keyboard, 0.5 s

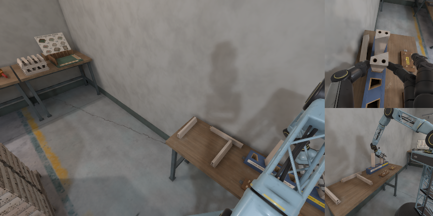R 862 821 408, 51 74 -45, -63 -4 -78, 40, tips 0 -34 176, 30 96 176, 0 29 178, -30 94 177. Base. Camera 1021, 0 64 77, 100 0 0

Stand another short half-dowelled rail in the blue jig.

> z18 thumb 0 -7 0 index 0 18 -11 middle 0 10 0 ring 0 21 -12
